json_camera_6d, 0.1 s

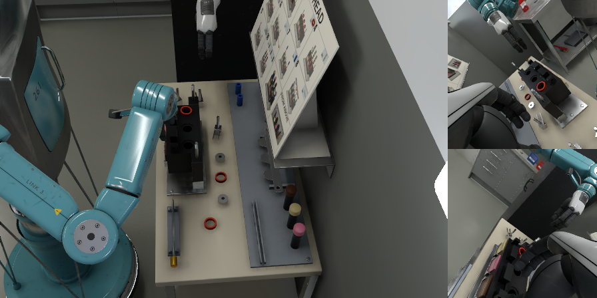R -138 -51 1160, -1 64 77, 14 -76 63, 36, tips 15 21 124, 24 72 125, 6 72 125. L -52 -277 1345, -2 64 77, -9 -77 64, 36, tips 15 -21 124, 24 -72 126, 7 -72 125. Base. Camera 1075, 2 -64 -77
{"right": {"position": [-0.138, -0.051, 1.160], "rotation": [-0.990, -0.114, 0.082, 0.140, -0.762, 0.633], "gripper": 0.036, "thumb": [0.015, 0.021, 0.124], "index": [0.024, 0.072, 0.125], "middle": [0.006, 0.072, 0.125]}, "left": {"position": [-0.052, -0.277, 1.345], "rotation": [-0.996, 0.057, -0.070, -0.089, -0.767, 0.636], "gripper": 0.036, "thumb": [0.015, -0.021, 0.124], "index": [0.024, -0.072, 0.126], "middle": [0.007, -0.072, 0.125]}, "base": [0.000, 0.000, 0.000]}

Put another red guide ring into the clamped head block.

{"right": {"position": [-0.126, -0.003, 1.139], "rotation": [-0.955, -0.239, 0.175, 0.296, -0.731, 0.615], "gripper": 0.037, "thumb": [0.015, 0.021, 0.124], "index": [0.024, 0.072, 0.125], "middle": [0.006, 0.072, 0.125]}, "left": {"position": [-0.052, -0.277, 1.345], "rotation": [-0.996, 0.057, -0.070, -0.089, -0.767, 0.635], "gripper": 0.036, "thumb": [0.015, -0.022, 0.124], "index": [0.024, -0.072, 0.125], "middle": [0.007, -0.072, 0.125]}, "base": [0.000, 0.000, 0.000]}
